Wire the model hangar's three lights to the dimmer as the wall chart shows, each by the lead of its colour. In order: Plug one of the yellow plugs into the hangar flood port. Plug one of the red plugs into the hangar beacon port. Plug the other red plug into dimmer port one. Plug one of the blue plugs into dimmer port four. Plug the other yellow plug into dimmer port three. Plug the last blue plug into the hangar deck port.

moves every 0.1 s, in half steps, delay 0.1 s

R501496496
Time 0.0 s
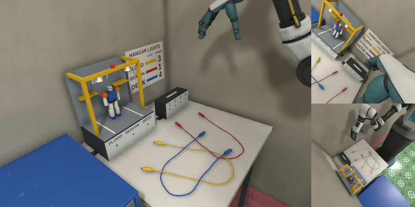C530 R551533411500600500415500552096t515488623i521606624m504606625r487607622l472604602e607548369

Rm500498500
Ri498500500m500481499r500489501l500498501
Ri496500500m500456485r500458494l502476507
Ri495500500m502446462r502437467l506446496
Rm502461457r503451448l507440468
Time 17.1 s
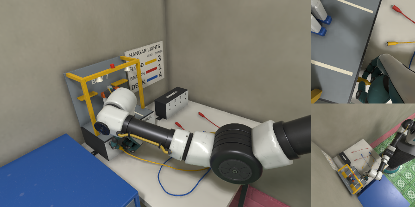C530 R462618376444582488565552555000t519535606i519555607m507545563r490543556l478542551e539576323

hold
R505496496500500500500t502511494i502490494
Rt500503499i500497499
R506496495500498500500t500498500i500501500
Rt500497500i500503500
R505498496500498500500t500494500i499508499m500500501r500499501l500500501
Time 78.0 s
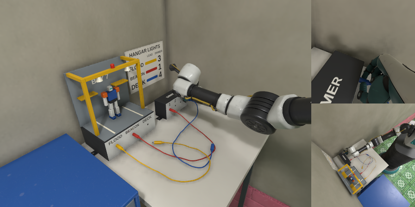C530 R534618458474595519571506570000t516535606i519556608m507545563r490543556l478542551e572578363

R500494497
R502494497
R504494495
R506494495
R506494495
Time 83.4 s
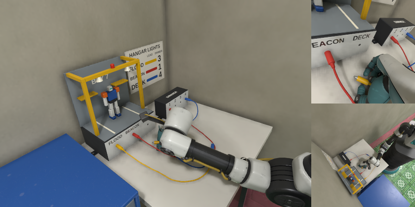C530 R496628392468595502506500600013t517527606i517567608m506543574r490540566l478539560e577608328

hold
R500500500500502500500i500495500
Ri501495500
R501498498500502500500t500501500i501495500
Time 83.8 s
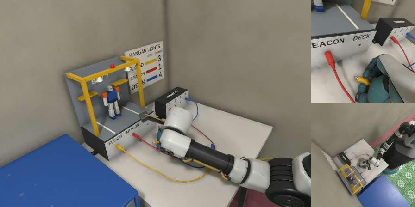C530 R496628392468595502507500600006t517532606i518561608m506543574r490540566l478539560e576608328

R501498496500502500500t500502500i501495500
Rt500503500i500495500
R500498497500502500500t500501499i500497498
R501500498500504500500t501508496i501492495m500500498r500500498l501500498
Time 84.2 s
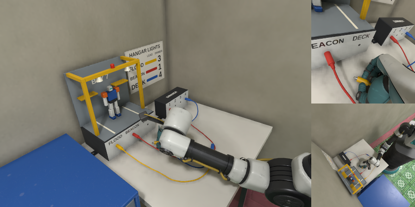C530 R496628392468595503508500600002t517533606i519557608m506543574r490540566l478539560e576608327

R501496498t502514492i503487491m500500497r500500497
R501476498t502516491i503485490m500500497r500500497l501500497
R503454500t502515493i503486492m500500497r500500497
R513426509500506500500t501510495i502490495m500500497r500500497l501500497
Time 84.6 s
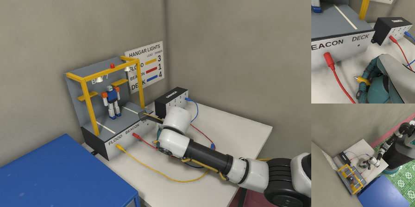C530 R496626392468595503510500600000t518535605i519556607m506543571r490540563l479539557e575608327

R529416524497510500500t501507497i501493497m500500497r500500497
R555426550497518500500m500500497r500500497l500500498
R577452571494524501500m500500497r500501497l500500498
R592478585494530501500m500500497l500501498
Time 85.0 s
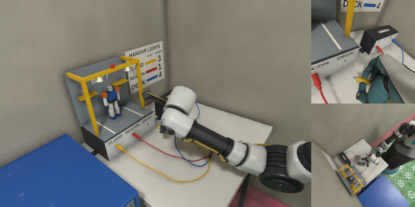C530 R503613399468595505518501598000t518535606i519556608m506544567r490540559l479539554e576604336

R597490588494532501500
R598496586494532501500m500501498r499501498l500501499
R598494586496532502500
R595494587496530502500
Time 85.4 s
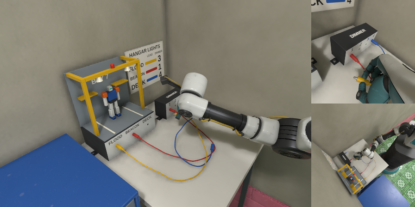C530 R518612414468595507536505593000t518535606i519556608m506544564r490541557l479540552e592595353

R592498587496530502500m500501499r500502499l500501499
R581510582496528502500t501508496i502492495
R564522572496526502500t501510495i502490494l500501499
R535530548497518500500t501512494i502488493
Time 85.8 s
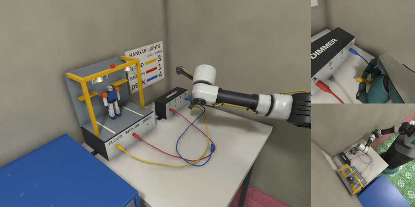C530 R535612432469594510554509584001t518535606i519556608m506545563r490543556l478541551e606580365

R510532527500512500500t502513493i502487492
R497522508t502515492i503486491
R497508500
Rt501510495i502490494
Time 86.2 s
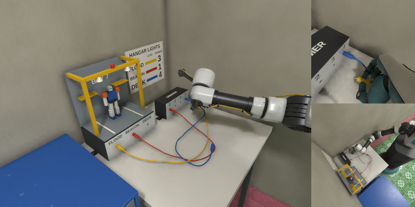C530 R539619440469594512561510578000t518535606i519556607m506545563r490543556l478542551e603582364

Rt501508497i502492496
hold
R493496502500504500500
R483492513498510499500
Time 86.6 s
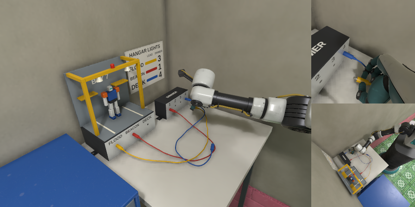C530 R539619440469594512561510579001t518535606i520556608m506545563r490543556l478542551e602583363

R473492523497516498500
R467492528497518498500
R467494525498514496500t501510496i500490495
R472492522500508497500t501511494i501489493
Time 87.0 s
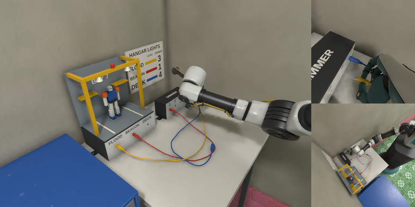C530 R534618444472595513569511572001t517535606i520556608m506545563r490543556l478542551e588585361

R479494515t501513493i502487492
R487494511t501509496i502491495
R491496506t501508496
R494494505
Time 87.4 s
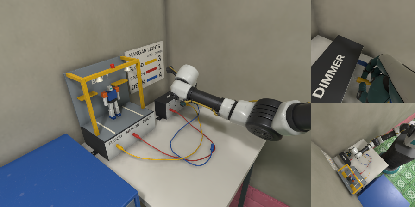C530 R530618448473595513570510570001t517535606i519556608m506545563r490543556l478542551e576583360

R492494504
R495496504
R496496502
R494496501t503511495i502490494
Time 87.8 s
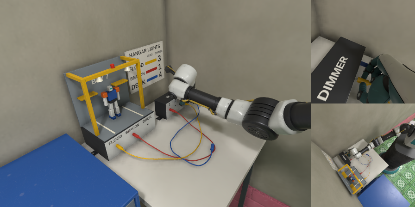C530 R529618449473595513571510570001t517535606i519556608m506545563r490543556l478542551e573582360

Rt502512494i502488493
Rt502514493i501486492
Rt503515492i500484490
Rt503518490i503483488
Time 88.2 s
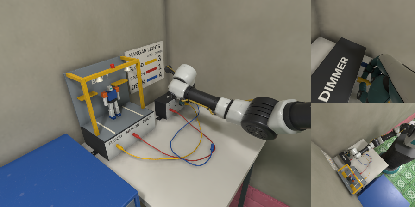C530 R528618449473595514571510570000t517535606i519556608m506545563r490543556l478542551e572581360

R496496499
R493496502502502501500t503517490
R490494503
R489494502
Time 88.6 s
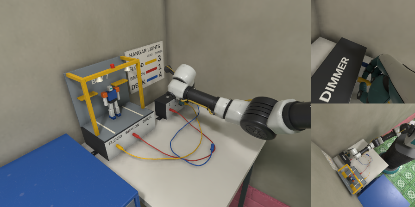C530 R528618449473595514571510569000t516535606i519556608m506545563r490543556l478542551e572581360

R492494501500500500500
R490494503
R490494503
R489494505
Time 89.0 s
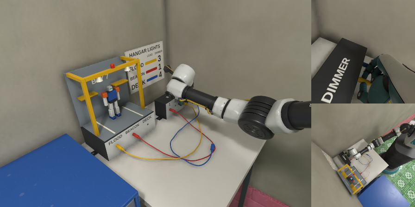C530 R528618450474595514572510569000t516536606i519556608m506545563r490543556l478542551e570580360

hold
R488496503
hold
hold
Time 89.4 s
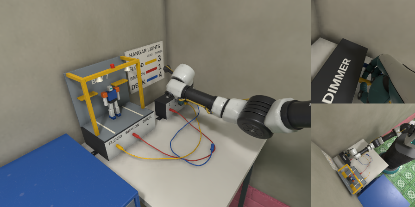C530 R527618450474596514572509569000t515536606i519556608m506545563r490543556l478542551e569580360

R490494500
hold
hold
R500496497
R502496497
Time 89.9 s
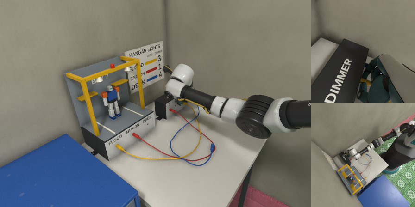C530 R527618450474595514572510569000t516536606i519556608m506545563r490543556l478542551e568580360

R505496496t505517490
R508496496
hold
R506496495t504516492i503485490
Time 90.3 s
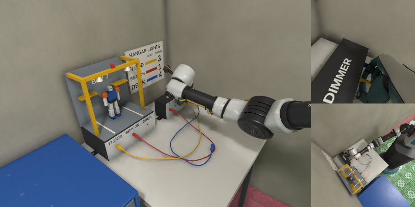C530 R527618450473595514571510569000t518535606i519556608m506545563r490543556l478542551e570580360

Rt503517491i503484489
Rt503517490i503483488
hold
Rt501509496i501491495
R505496496500502500500t499500500i499500500
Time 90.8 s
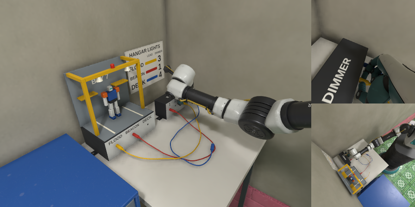C530 R527618450473595514571510569000t518535606i519555608m506545563r490543556l478542551e571581360

R505496496499504502500t500498500i500502500
Rt500496500i500504500
R504498498500504500500t500495499i499508499m500499503r500499502l500499501
Rt500495500i499508500m500499506r500497504l501497503
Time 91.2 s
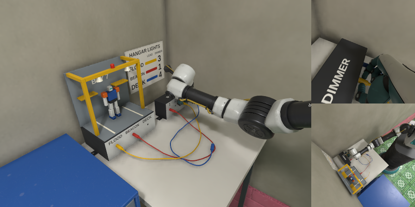C530 R528618450473595514572510568005t518531607i519557608m506545563r490543556l478542551e571580360

R506488495502502501500t499500500i499508500r500499505l501498505
R515472486502500504500t500502500i499507501m500500506r500499503
R524454471504500505500m500500505r500500502l500500502
R532442446501504506500m500499505r500500502l500501503
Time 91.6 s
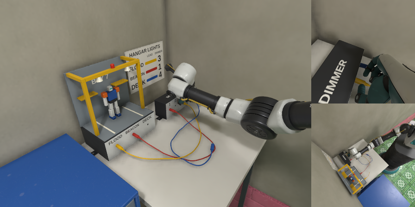C530 R529615449473595516573510567010t517530606i518566608m506544570r490541561l479539556e573581361

R533446425499510504500i500498500r500500502
R532462412496514505500i500496500r500500502l500500502
R524480416496516505500r500500502l500500501
R517490433495514504500r500500502
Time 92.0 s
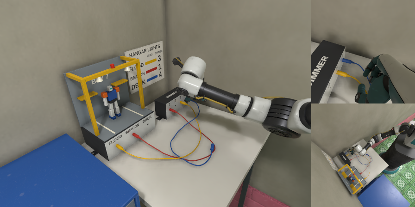C530 R536607435471594518577512562008t518530606i518564608m506543574r490541563l478540558e589584363

R509496457i500499500r500500502l501500501
R504498478
Rr500499501
Rl500499500
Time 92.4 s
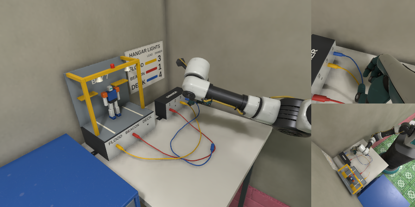C530 R537607428470594518580514558008t518531606i518563608m506543574r490541566l479540559e596584363

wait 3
R501498498e500494497
R501498498500502500500e499492494
Re497488490
Re497488488
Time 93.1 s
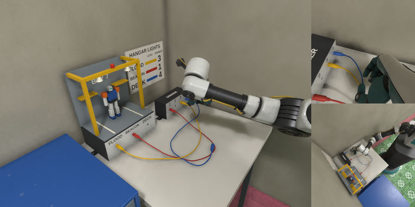C530 R537607428470594517580515558008t518531606i518563608m506543574r490540566l479539559e595583362

Re498482486
Re498486489
Re496480485
R501494498e497470480
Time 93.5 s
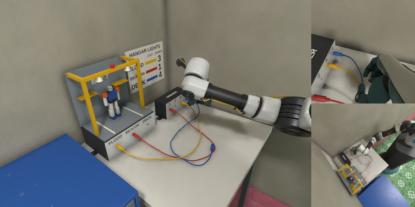C530 R537607428471594517580515558008t518531606i518563608m506543574r490540566l479539559e594582360

Re495470479
Re495470479
Re494468481
Re494468481
